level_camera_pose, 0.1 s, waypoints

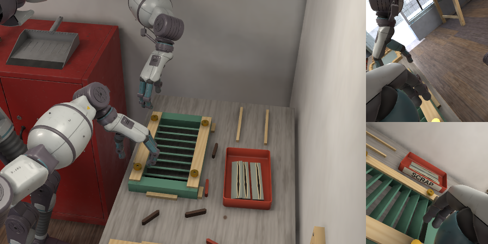R -156 1063 1149, 0 100 0, 97 0 -25, 74, tips 21 11 153, 34 105 155, 9 105 154. L -115 1030 1429, 0 100 1, 37 -1 93, 76, tips 21 -9 154, 34 -105 155, 9 -105 155. Base. Camera 1167, 0 63 78, 100 1 0
R461766537500600500597500475074t500500500i500500500m500500500 L471758607500600501537499593076t500500500i500500500m500500500 B500500500

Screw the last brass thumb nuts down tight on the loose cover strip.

R458759533500600500597500475079t500497500i500503500m500503500 L469754613500600500505500600081t500501500i500497500m500497500
